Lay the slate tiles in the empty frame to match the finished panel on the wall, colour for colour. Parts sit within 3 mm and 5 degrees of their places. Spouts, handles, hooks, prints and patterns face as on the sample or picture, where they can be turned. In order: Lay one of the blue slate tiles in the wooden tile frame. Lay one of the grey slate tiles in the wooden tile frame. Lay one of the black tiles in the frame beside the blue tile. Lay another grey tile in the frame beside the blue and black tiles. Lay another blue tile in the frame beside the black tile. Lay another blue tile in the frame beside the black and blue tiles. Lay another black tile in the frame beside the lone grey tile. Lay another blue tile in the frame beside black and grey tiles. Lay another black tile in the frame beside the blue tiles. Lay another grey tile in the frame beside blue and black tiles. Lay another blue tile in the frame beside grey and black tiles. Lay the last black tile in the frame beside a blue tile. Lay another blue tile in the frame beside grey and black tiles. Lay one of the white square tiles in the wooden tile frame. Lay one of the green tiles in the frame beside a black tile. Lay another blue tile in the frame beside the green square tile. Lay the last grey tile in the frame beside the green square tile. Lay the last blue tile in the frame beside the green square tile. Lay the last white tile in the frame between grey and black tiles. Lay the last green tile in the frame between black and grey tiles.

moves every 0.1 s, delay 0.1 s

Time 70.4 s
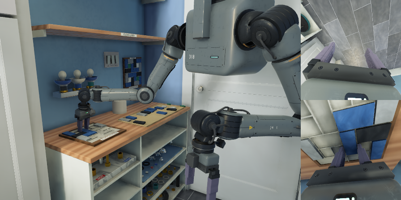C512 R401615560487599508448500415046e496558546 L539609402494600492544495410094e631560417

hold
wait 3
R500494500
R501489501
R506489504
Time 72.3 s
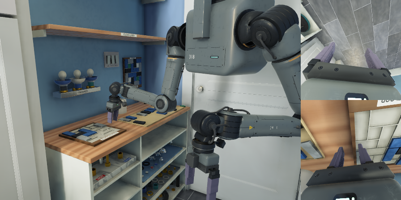C512 R443609584486599507455500411045e522568532 L539609401494600492544495410094e631560417

R543500523500498500500
R542500524
R542500523500498499500
R538500522
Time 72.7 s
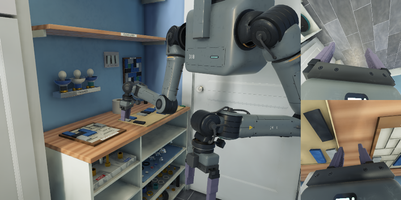C512 R462609594486599506457499410045e522568524 L539608401494600492544495410094e631560417

R533501519500498500500
R525501514
R517501509501499499500
R508504505
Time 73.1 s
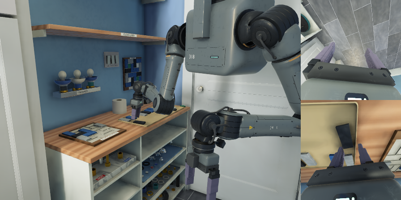C512 R477609602485599505460499408045e518567521 L539609402494600492543495410094e631560417

R502506502
R500504500
hold
hold
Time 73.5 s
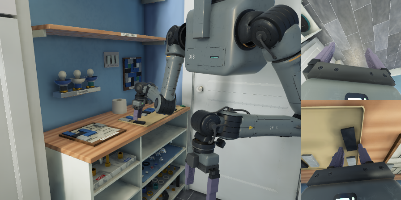C512 R479611603486599506461500408045e520567522 L539609402494600492544495410094e631560417

R500505500
R500510499
R500511499499500500500
R500510500
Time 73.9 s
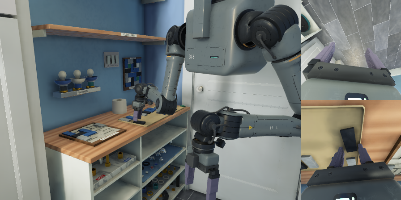C512 R479614603486599506461500408045e523568523 L539609402494600492544495410094e631560417

hold
hold
hold
R500501500500500500460
R500500500500500500460
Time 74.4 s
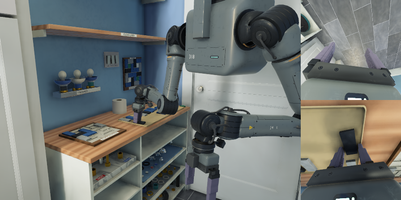C512 R479616603486599505461500408045e524568524 L539608401494600492544495410094e631560417

R500500500500500500460
hold
R500500500500500500462
hold
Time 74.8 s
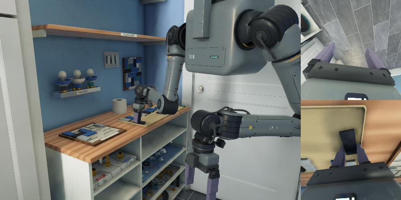C512 R479616603486599505461499408036e524568524 L539608401494600492544495410094e631560417

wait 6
Re507501497
hold
Re512501496
hold
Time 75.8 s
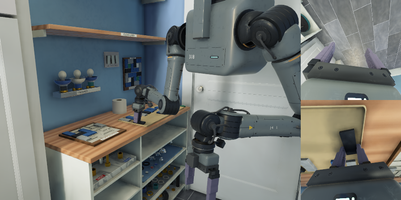C512 R479616603486599505460499408036e527568522 L539608401494600492544495410094e631560417

Re512501498
hold
Re510501500
hold
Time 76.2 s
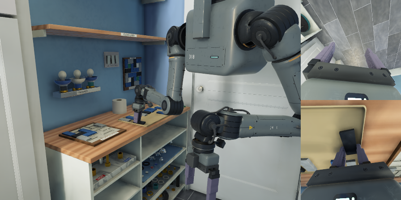C512 R479616603486599505461499408036e531569522 L539609401494600492544495410094e631560417

Re509501502
hold
Re508500505
R500498500
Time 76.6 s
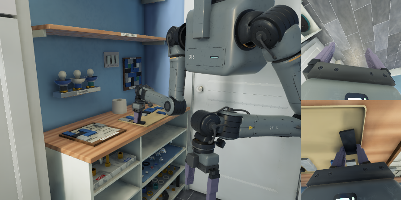C512 R479616603486599505461500408036e533569523 L539609402494600492544495410094e631560417

R500491500
R499485499500499500500e505501505
R497484496500495500500e504501504
R494487491500490500500e501500500
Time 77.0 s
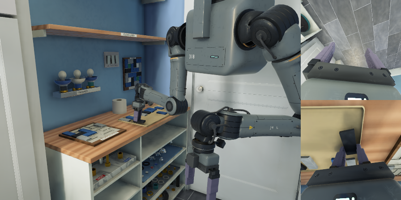C512 R479612603486599505462500407036e535569525 L539609402494600492544495410094e631560417

R490490485500485500500e500500496
R486492480500482500500
R483495477500482500500
R481497476500482500500
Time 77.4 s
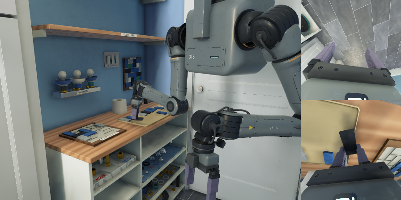C512 R475608597485599503481500402036e535569524 L539609401494600492544495410094e631560417

R480499476500482500500
R478500477500482500500
R477500479499482500500
R476499480499482501500
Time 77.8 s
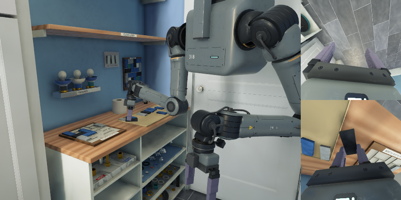C512 R464607585486599498513500401036e533569522 L539608401494600492543495410094e631560417

R475499481500482501500
R474500482500482500500
R473500484500482500500
R472499486500482500500
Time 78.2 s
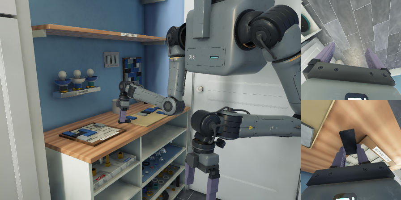C512 R453607577486599494539500408036e528569523 L539608401494600492543495410094e631560417

R472500487500482500500
R472500489500482500500
R472500490500482500500
R471500491500482501500
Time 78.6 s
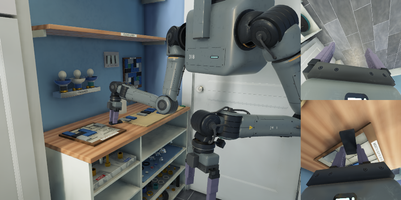C512 R441607571489599490563499423036e519567526 L539608401494600492543495410094e631560417

R474501493500482501500
R478502495500483500500
R484504497500486500500
R490505499500490500500
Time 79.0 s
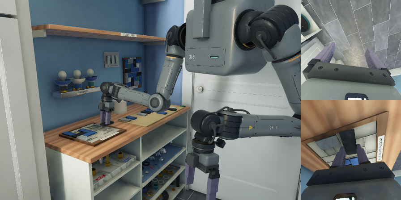C512 R430608569492599488582500442036e510565529 L539608401494600492544495410094e631560417

R496506499500495500500
R499506500
R500504500
hold
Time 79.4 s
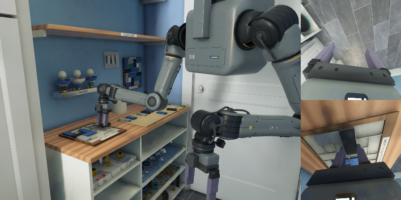C512 R428611568493599487585500448036e510565530 L539608401494600492544495410094e631560417

R500500500
hold
hold
R500503500
R501505500
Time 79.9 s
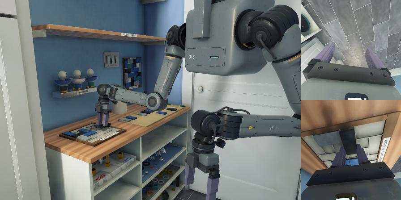C512 R428611568492599487585500448036e510565530 L539608401494600492544495410094e631560417

R501506500
R500506500
R499506500500500501500
R500506500
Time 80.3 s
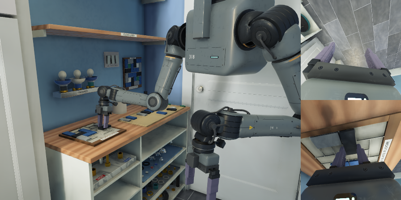C512 R428614568492599487585500448036e510565530 L539608401494600492544495410094e631560417

hold
R500501500
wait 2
R500501500500500500510
R500501500500500500509
hold
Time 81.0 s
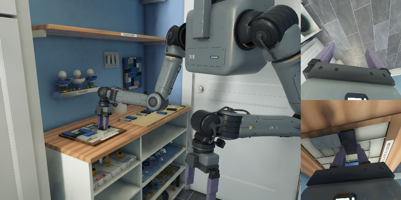C512 R428615568492599487585500448036e511565530 L539609402494600492544495410094e631560417

hold
R500500500
hold
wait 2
R500494500
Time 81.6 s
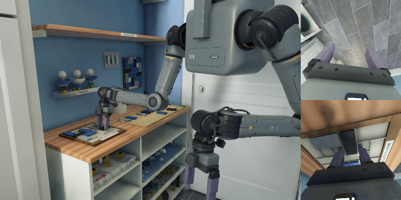C512 R428615568492599487585500448045e511565530 L539608402494600492544495410094e631560417

R501489501500501500500
R505489505500504500500
R511491511500509500500
R519493520500513500500
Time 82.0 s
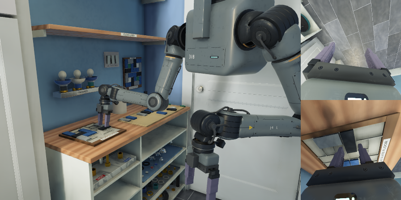C512 R430611570491599488583500444045e511565529 L539608401494600492544495410094e631560417

R526496528500516500500
R532498534500517499500
R535498537500517499500
R536499538500517500500
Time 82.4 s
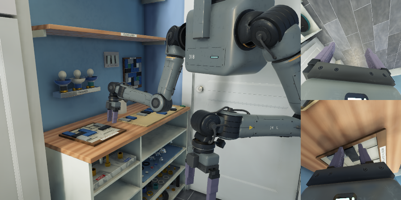C512 R442609583489599490567500426045e515567529 L539608401494600492543495410094e631560417

R537500539500517500500
R537500539500517500500
R537500539500517500500
R536500538500517499500
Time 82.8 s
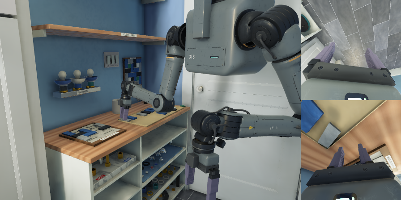C512 R458609600486599493545500411045e518567531 L539608401494600492543495410094e631560418

R536500538501516499500
R536500539501516500500
R537500539500517500500
R537500539500517499500
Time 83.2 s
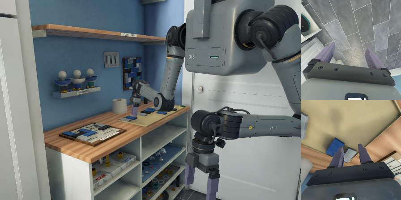C512 R475609617485599497521500402045e519568535 L539608401494600492543495410094e631560418

R537500539500517499500
R537500539501517500500
R537500538501517500500
R537500538500517500500
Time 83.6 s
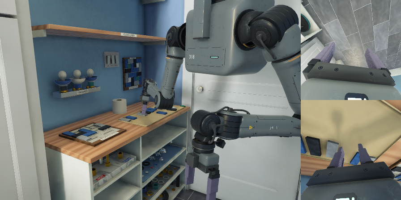C512 R493609636485599501492500400045e521566547 L539608401494600492543495410094e631560418

R537499539500517500500
R537499539500517499500
R536500537500517499500
R534501535501517500500
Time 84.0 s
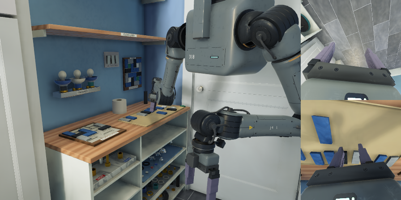C512 R508609651485599504469499405045e523564557 L539608402494600492543495410094e631560418

R529501530501516500500
R522501522500514499500
R515501515500511499500
R507504508500506500500
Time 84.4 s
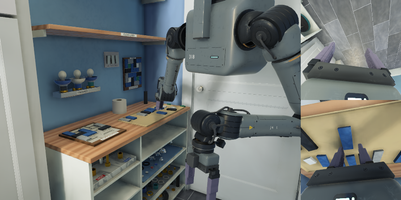C512 R519609663487599507448500414045e526561567 L539609402494600492544495410094e631560418

R502506502
R500505499
hold
R500500500
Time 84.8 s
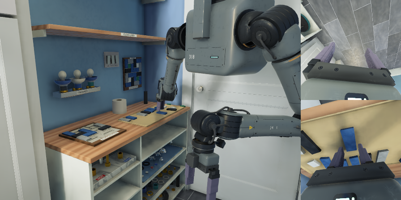C512 R520611664487599508445500416045e527560569 L539608401494600492544495410094e631560417

hold
hold
R500504500
R500509501501501500500
R500511500
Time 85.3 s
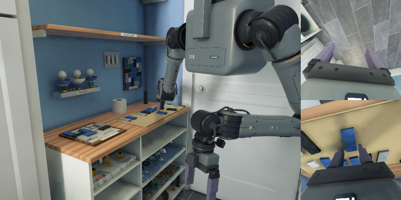C512 R520613664487599509445500417045e526560569 L539609402494600492544495410094e631560417

R500510499
R500506500
hold
hold
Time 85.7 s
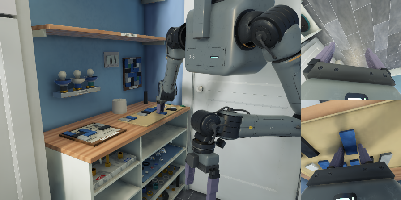C512 R520616664487599509445500417045e526560568 L539608402494600492543495410094e631560417

R500500500500500500460
R500500500500500500460
R500500500500500500460
hold
R500500500500500500463
hold
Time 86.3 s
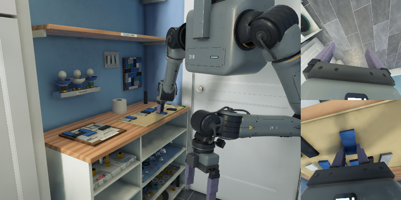C512 R520616664487599509445500417036e526560568 L539609402494600492544495410094e631560417

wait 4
R500492500
R499484499500499500500
R494483495500496500500
R488487489499492500500
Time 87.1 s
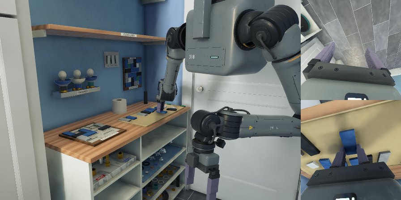C512 R520612663487599509446501416036e526560568 L539609402494600492544495410094e631560417

R479490480499488500500
R471492474500485500500
R465495468500484500500
R462497464500484500500
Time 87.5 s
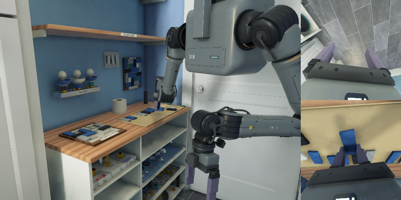C512 R510607654486599506463501407036e524563559 L539609402494600492544495410094e631560417

R461499463500484500500
R461500464499484500500
R461500464499485501500
R461500464500485501500
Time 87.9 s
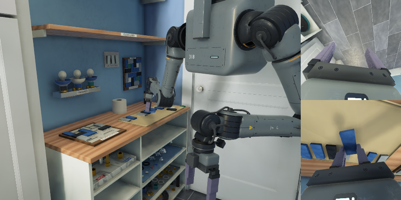C512 R492607638485599502487500401036e520566548 L539608401494599492544495410094e631560417

R461500463500484500500
R461500463499484500500e499502484
R461500464499484500500
R461500464500484500500
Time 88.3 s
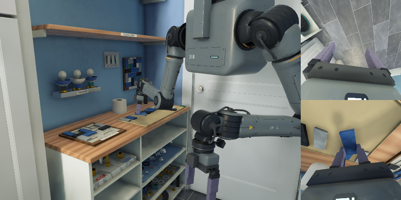C512 R477607624485599499507500400036e520567542 L539608401494599492544495410094e631560417

R461500463500484501500
R461500463500485501500
R461499464500484500500
R461499464499484500500
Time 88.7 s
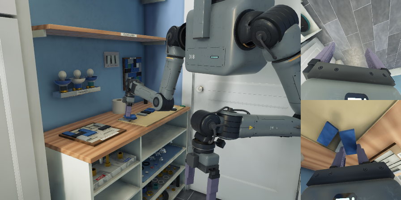C512 R457607605486599495534500406036e518567535 L539608401494600492544495410094e631560417

R461500464499484500500
R461500463500485500500
R461499464500485501500
R462500464499484501500
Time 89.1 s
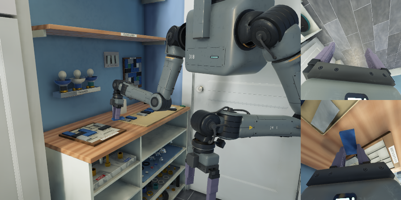C512 R440607589488599492556500417036e513566534 L539608401494600492544495410094e631560417

R461500464500484501500
R461500465500484500500
R465501467500484500500
R470502471500485501500
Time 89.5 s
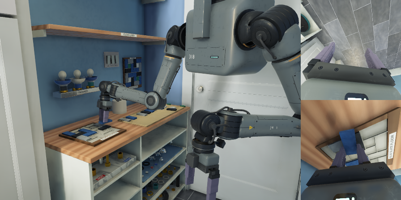C512 R423607574490599489575500433036e505563534 L539608401494600492544495410094e631560417

R478504478499487501500
R485505486499490500500
R493506494500495500500
R498506498
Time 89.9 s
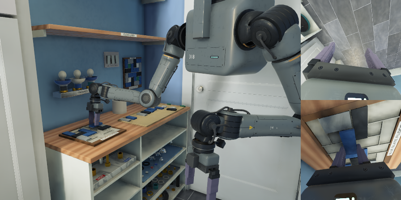C512 R414609565492599486585500448036e500561534 L539608401494600492543495410094e631560417

R501505500
hold
hold
hold
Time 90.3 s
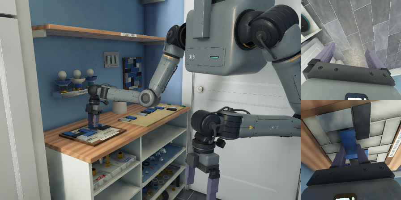C512 R414611565492599486585500448036e500561534 L539608401494600492544495410094e631560417

R500502500
R499505500
R499506500
R500505500
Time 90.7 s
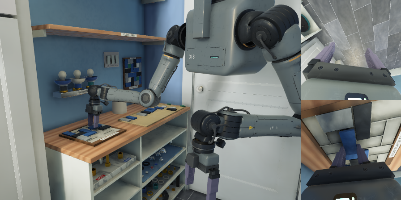C512 R414612565492599486585500448036e500561534 L539608401494600492544495410094e631560417

R500506500
R500507500
R500504500
hold
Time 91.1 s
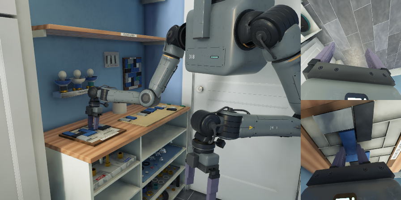C512 R414615565492599486585500448036e501561534 L539608401494600492544495410094e631560417

hold
R500500500500500500510
R500500500500500500509
hold
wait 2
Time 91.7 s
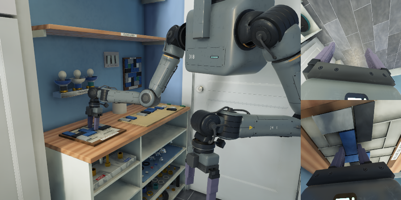C512 R414615565492599487585500448046e501561534 L539609402494600492544495410094e631560417

hold
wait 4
R500494500
R501489501
R504489506500504500500
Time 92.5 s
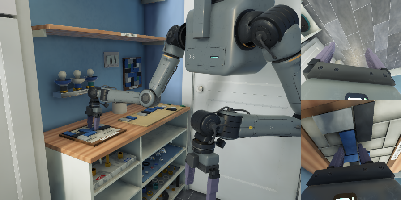C512 R414613565492599487585500448045e501561534 L539608401494600492544495410094e631560417

R509491512500509500500
R516494521500512500500
R521496529500514500500
R525497536500516500500
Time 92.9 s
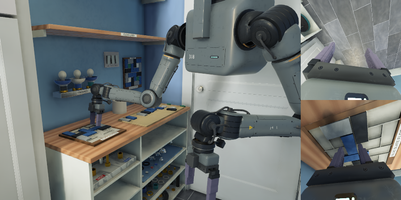C512 R419610572490599488577500436045e504563534 L539608401494600492543495410094e631560417

R528498540500516499500
R530499541500516499500
R529499541501516500500
R530500541501516500500
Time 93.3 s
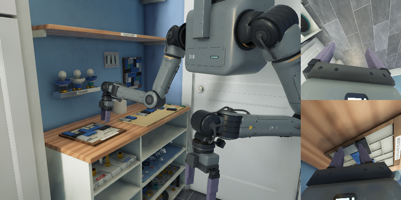C512 R432609589487599491559500419045e509564537 L539608402494600492543495410094e631560418

R529500541500516500500
R529500542500516499500
R529500542500516499500
R530500541500516500500
